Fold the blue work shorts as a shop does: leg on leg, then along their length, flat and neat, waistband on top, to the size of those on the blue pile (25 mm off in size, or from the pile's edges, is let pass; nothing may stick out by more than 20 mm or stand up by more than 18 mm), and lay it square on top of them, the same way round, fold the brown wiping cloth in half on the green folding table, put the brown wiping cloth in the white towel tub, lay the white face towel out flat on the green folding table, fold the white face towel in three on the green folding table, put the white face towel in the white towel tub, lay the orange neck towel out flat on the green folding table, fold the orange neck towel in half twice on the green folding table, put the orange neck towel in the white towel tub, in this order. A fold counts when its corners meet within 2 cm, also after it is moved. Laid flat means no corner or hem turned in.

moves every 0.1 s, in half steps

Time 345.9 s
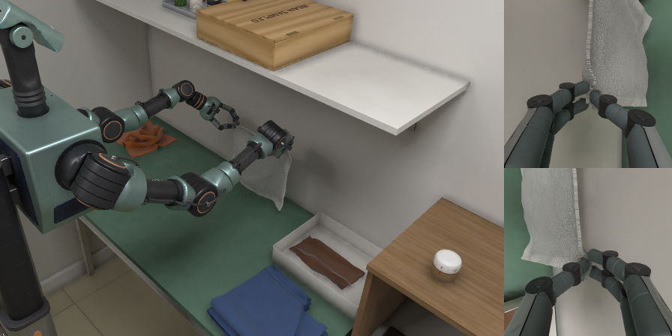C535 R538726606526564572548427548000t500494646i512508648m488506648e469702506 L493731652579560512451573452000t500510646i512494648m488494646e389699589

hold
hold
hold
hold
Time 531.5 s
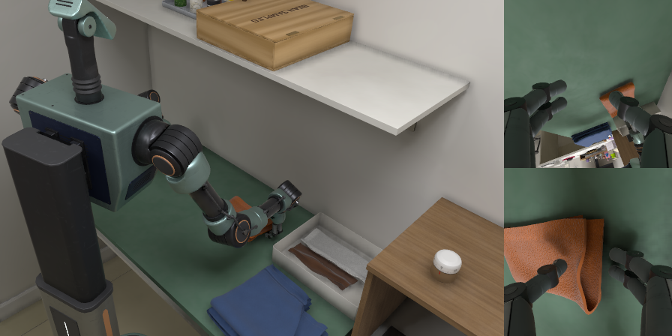C535 R524799585473591532557542430050t500466645i512533647m488533646e493729503 L431771654538586466590473533051t500534645i512467647m488466647e375714601

R496506502
R494504502
R492500504
R492498506
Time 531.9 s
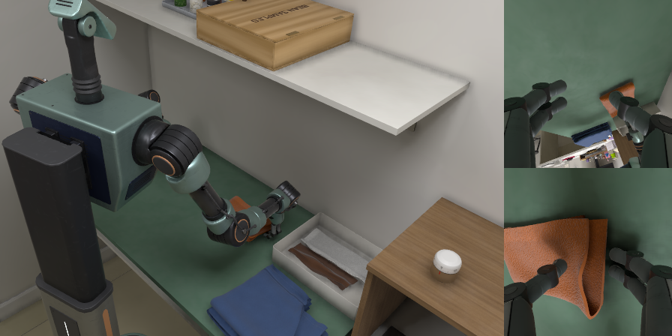C535 R523801586473591532557542430050t500466645i512533647m488533646e492729504 L431771654538586466590473533051t500534645i512467647m488466647e375714601

R492498506
R492498506
R492498506
R492498506
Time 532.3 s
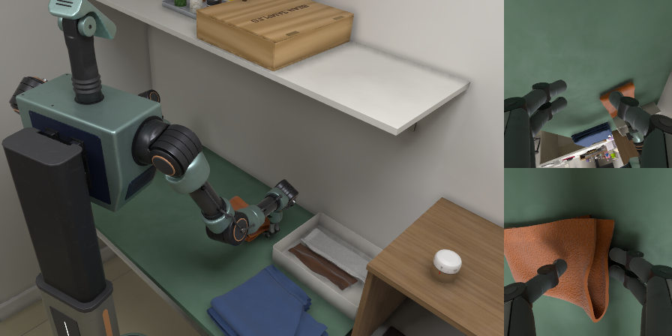C535 R522801587473591532557542430050t500466645i512533647m488533646e491729506 L431771654538586466590473533051t500534645i512467647m488466647e375714601

R490498506
R492498504
R492498504
hold
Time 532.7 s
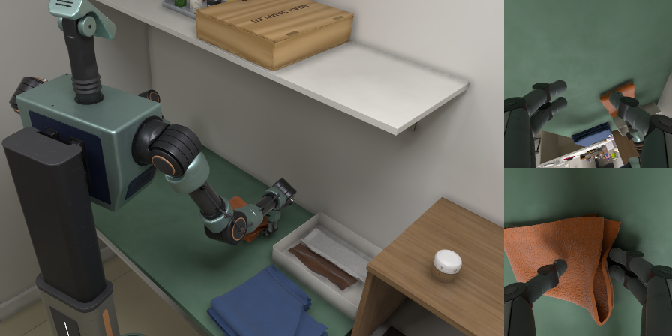C535 R520801589473591532557542430050t500466645i512533647m488533646e490730507 L431771654538586466590473533051t500534645i512467647m488466647e375714601

R496498502
hold
hold
hold
R500494498490500492500t500505500i500495500m500495500
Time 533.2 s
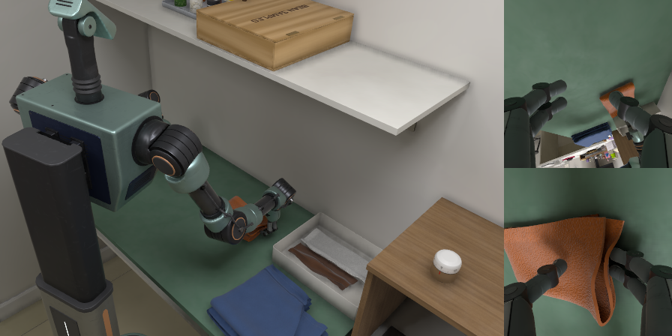C535 R520801589473591532557542430050t500466645i512533647m488533646e490730507 L431771654538586466590473533051t500534645i512467647m488466647e375714601

R500490498480500482500
R498488502476500480500t500505500i500495500
R496490504476500480500t500505500i500495500m500495500
R498494504480500482500t500505500i500495500m500495500
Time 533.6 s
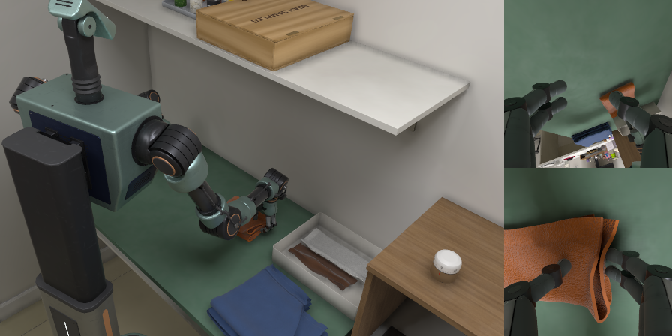C535 R520799589486598517562522425039t500472645i512528647m488528646e485730513 L431771654538586466590473533051t500534645i512467647m488466647e375714601

R498496500484500486500t500505500i500495500m500495500
R498496500490500492500t500505500i500495500m500495500
R496496502494500496500t500505500i500495500m500495500
R496498502t500504500i500495500m500495500
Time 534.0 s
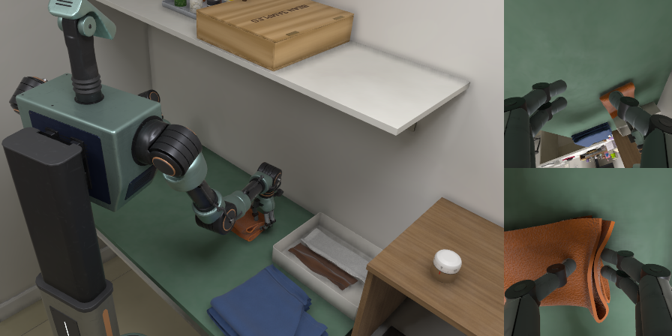C535 R520799590493599509563511423029t500477645i512523647m488523646e483729517 L431771654538586466590473533051t500534645i512467647m488466647e375714601

R496500502t500504500i500495500m500495500
R494498504t500504500i500495500m500495500
R494496504t500504500i500495500m500495500
R496496504t500504500i500495500m500495500
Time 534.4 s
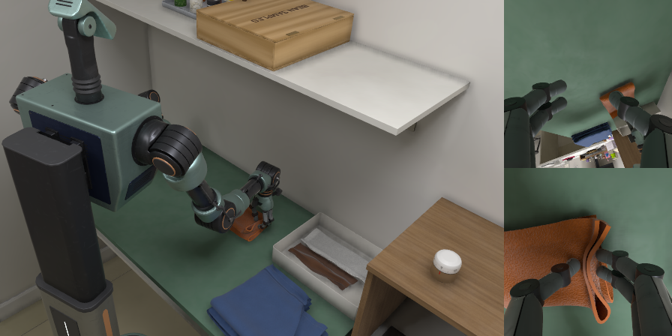C535 R519799591493599508563510423018t500482645i512517647m488517646e482729518 L431771654538586466590473533051t500534645i512467647m488466647e375714601

R496498504t500504500i500495500m500495500
R494498504t500504500i500495500m500495500
R494498502t500504500i500495500m500495500
R496498502t500504500i500495500m500495500
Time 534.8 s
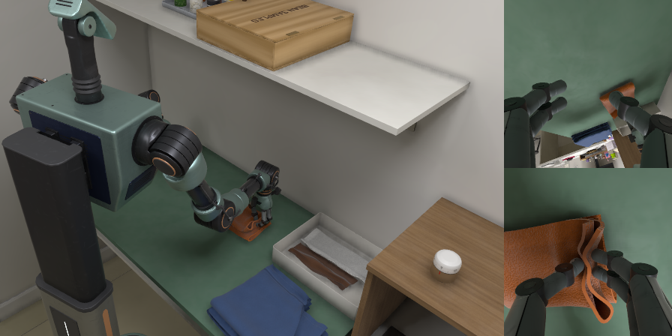C535 R518799592493599508563511423007t500487645i512511647m488511647e482729519 L431771654538586466590473533051t500534645i512467647m488466647e375714601

Rt500504500i500494500m500495500
Rt500505500i500494500m500494500
Rt500505500i500493499m500494499
Rt500504500i500492499m500493499
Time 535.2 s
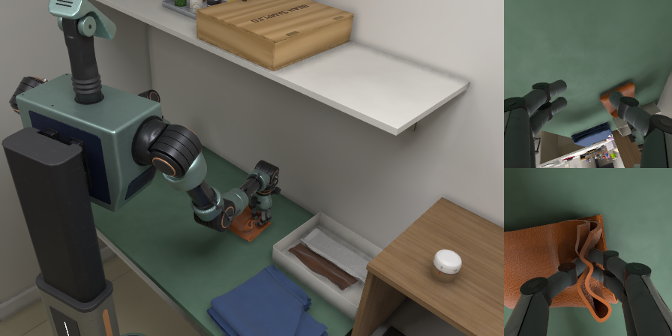C535 R518799592493599508563511423002t500489647i512508648m488508648e482729519 L431771654538586466590473533051t500534645i512467647m488466647e375714601

Rt500501499i500491499m500492499
Rt500504498i500495498m500496498
Rt500512495i500490495m500491496
Rt500520492i500486493m500487494
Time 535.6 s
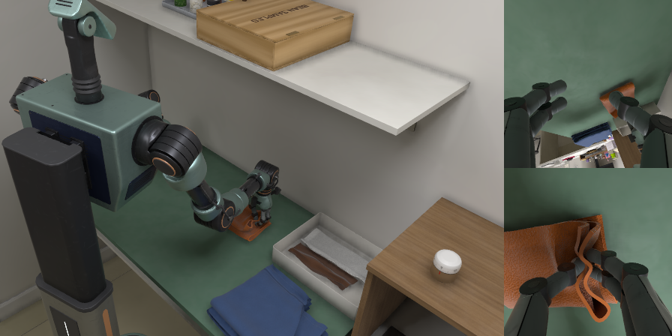C535 R518799592493599508563511423002t500488647i512506648m488507648e482729519 L431771654538586466590473533051t500534645i512467647m488466647e375714601

Rt500523489i500483491m500484492
hold
hold
hold
R498492498502500502500
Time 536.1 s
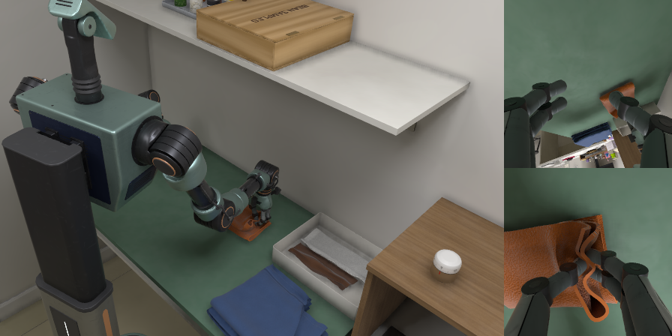C535 R518799592493599508563511423000t500490646i512506648m488506648e482729519 L431771654538586466590473533051t500534645i512467647m488466647e375714601

R498488498504500504500
R500482498508500506500
R502478498510498508500
R500474498512498508500
